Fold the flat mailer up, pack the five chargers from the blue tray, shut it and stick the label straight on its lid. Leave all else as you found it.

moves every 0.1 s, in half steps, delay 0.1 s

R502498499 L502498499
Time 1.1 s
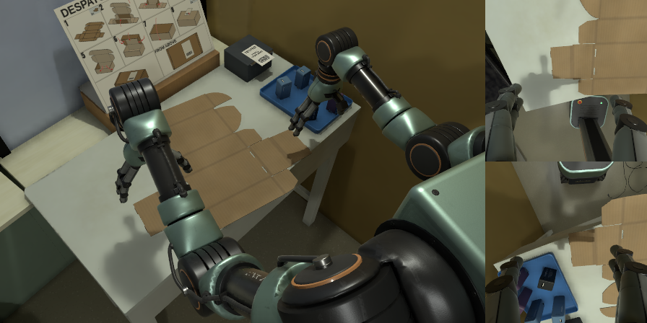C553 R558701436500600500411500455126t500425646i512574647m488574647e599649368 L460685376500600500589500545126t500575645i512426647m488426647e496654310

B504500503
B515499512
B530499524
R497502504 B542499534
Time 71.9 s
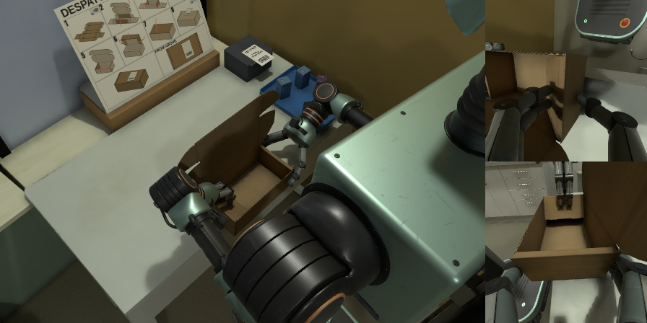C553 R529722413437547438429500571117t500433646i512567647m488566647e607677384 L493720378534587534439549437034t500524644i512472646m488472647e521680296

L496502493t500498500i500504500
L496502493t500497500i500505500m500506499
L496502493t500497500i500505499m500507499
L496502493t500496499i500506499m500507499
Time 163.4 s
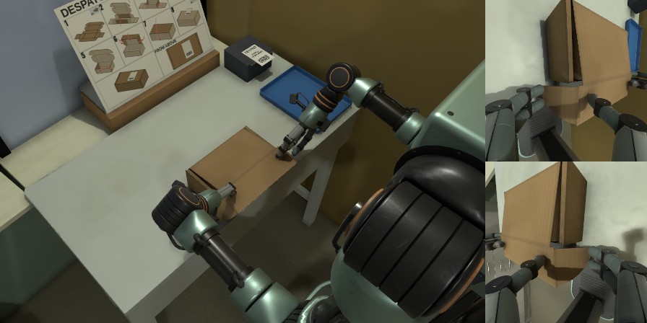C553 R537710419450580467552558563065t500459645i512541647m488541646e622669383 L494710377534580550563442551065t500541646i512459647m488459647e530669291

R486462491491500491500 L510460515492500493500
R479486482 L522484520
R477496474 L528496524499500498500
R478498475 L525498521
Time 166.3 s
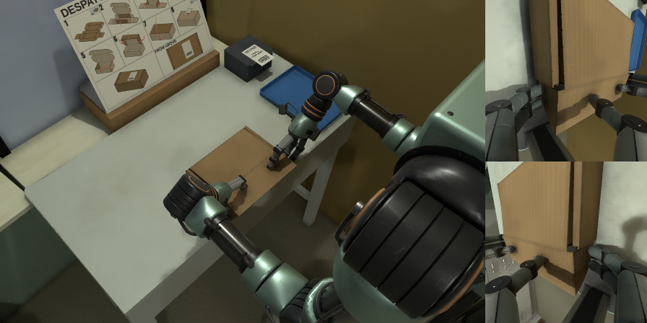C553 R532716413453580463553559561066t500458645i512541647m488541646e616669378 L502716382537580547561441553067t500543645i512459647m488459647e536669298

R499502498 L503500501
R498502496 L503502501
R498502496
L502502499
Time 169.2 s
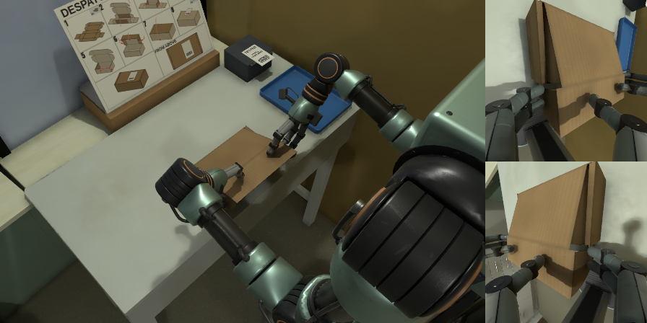C553 R531705415453580463553559561065t500458646i512540647m488540646e614668380 L499705383537580547561441553065t500542645i512459646m488459646e533669299

hold
R501498497
L504498498498500501500
hold
hold
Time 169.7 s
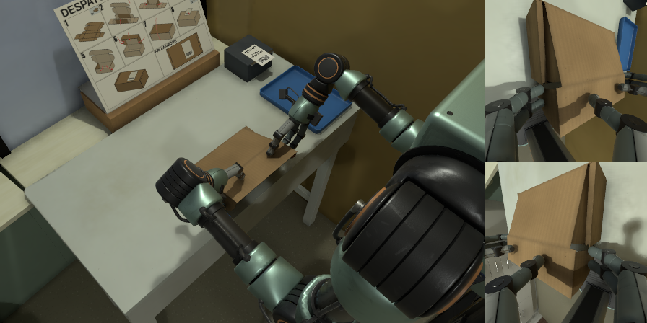C553 R531705415453580463553559561066t500458646i512541647m488541646e614668380 L500705383537581546561442554066t500542646i512459646m488459646e534669300

hold
R503518494 L505518497
R506538490 L506538495
R507548487499502498500 L510548493502500499500
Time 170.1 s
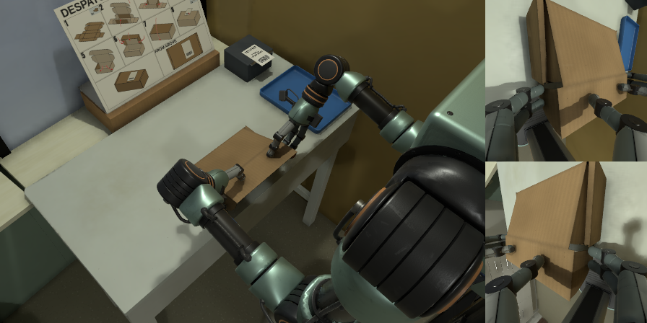C553 R531707414453580463553559561066t500458646i512541647m488541646e614668379 L500707382537581546561442554066t500542646i512459646m488459646e534669300

R506542490 L508542494
R505528493 L507528496
R503512496 L504512500
L505504502
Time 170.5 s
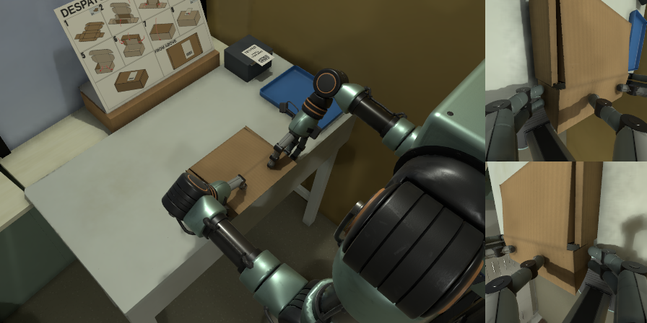C553 R532715412453581464554559560066t500458646i512541647m488541646e616669377 L501715382537580547561441553066t500542646i512459646m488459646e536669298

R501500497
R501500497 L502500499
R501502497 L501500497
L498502496
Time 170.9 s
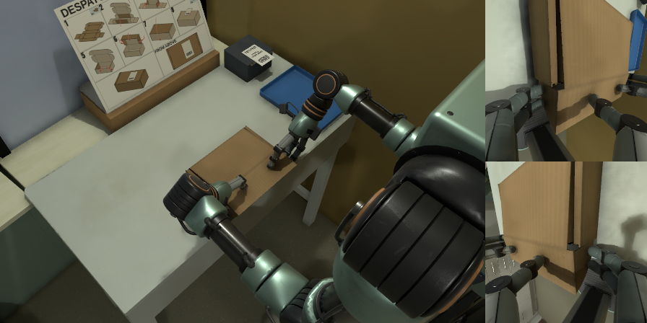C553 R532716412453581464554559560066t500458646i512541647m488541646e616669377 L502716382537580547561441553066t500542646i512459646m488459646e536669298

R501500497 L498502496
R501502497
L503500501
R499502498 L505500502
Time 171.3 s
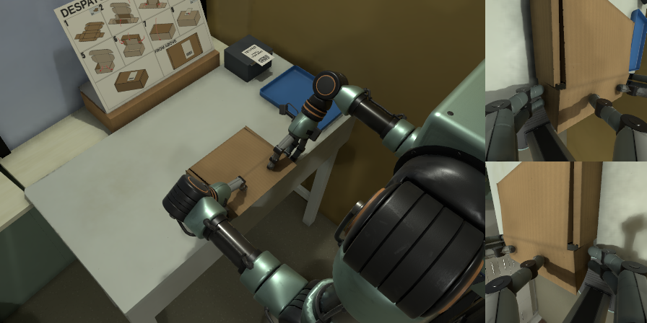C553 R532716412453581464554559560066t500458646i512541647m488541646e616669377 L501716382537580547561441553066t500543646i512459646m488459646e536669298

L505500502
L503502501
R501500497t500500499 L499502498
R501502497 L498500496
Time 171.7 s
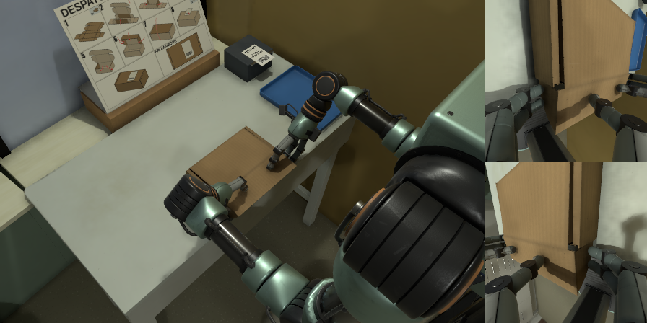C553 R532716412453581464554559560066t500458646i512541647m488541646e615669377 L502717382537580547561441553067t500542646i512459646m488459646e536669298

L498500496
R499502498t500500501 L501502497
R499502498t500500501 L502502499
R499502498 L504502503
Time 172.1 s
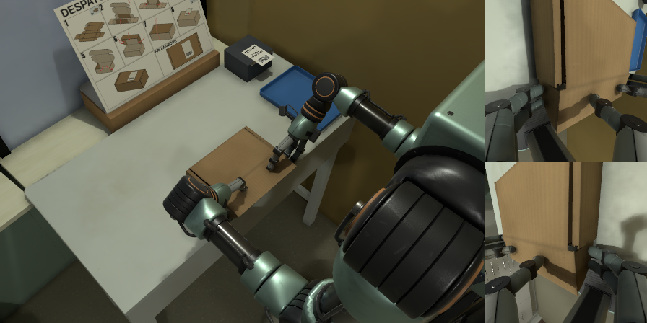C553 R532717412454581464554558560066t500458645i512541647m488541646e615669377 L502717382537580547561441553067t500543646i512459646m488459646e536669298

L504502503t500499500
R501502497
L501500497
R501502497 L500502496
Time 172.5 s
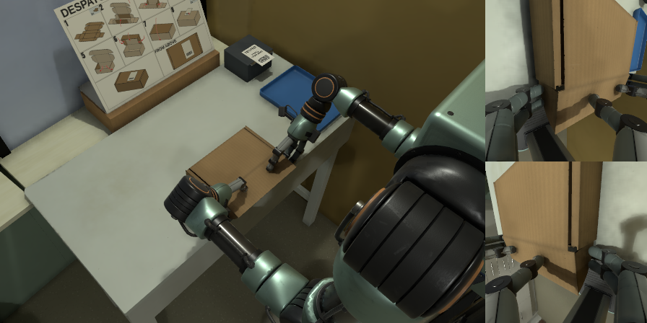C553 R532718412453581464554558560067t500458646i512541647m488542646e615669377 L502718382537580547561441553066t500542646i512459646m488459646e536669298

R501502497m500499501 L497502495
R500504500 L498504496
R500506500 L497506499
R501506502 L498506501
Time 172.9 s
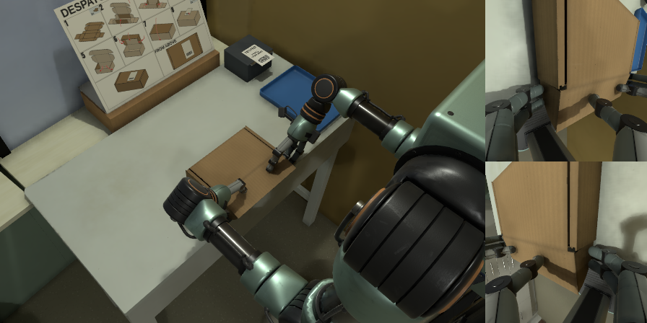C553 R532719412453581464554559560067t500457646i512541647m488542647e615669377 L501719382537580547561441553067t500542646i512459646m488459646e535669298

R502506504t500501500 L499506503
hold
Rm500499499
R502500499t500502499
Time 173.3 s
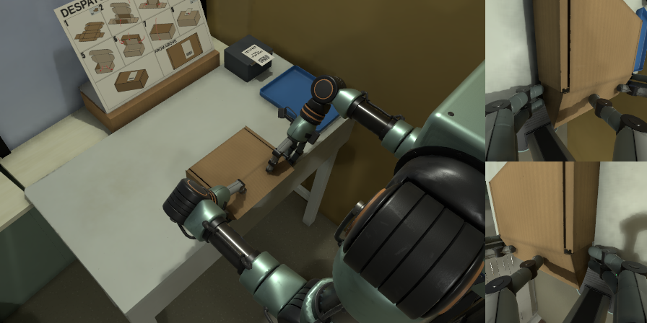C553 R532720412453581463554559560067t500457645i512541647m488541647e615669378 L501720382537580547561441553067t500543646i512459646m488459646e535669298

L502500499
hold
Lt500498500
R502494504498500501500t500502500 L500500500501500502500
R513466520492500506500 L495502498507504512500
R520436537484498513500 L488502495513510525500
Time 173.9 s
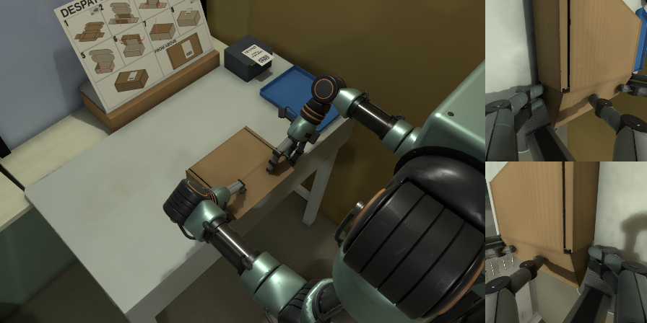C553 R533717414452579462553561559065t500459645i512541647m488541646e617669380 L501720382535580548563442551067t500543646i512459646m488459646e536669297

R502418530479498516500t500500501 L487502493519512531500
R472420508479498516500 L486502491519512531500
R448436491479498516500t500499500 L485504488518514529500t500495499
R437456483478498514500 L485502485518514529500t500494499
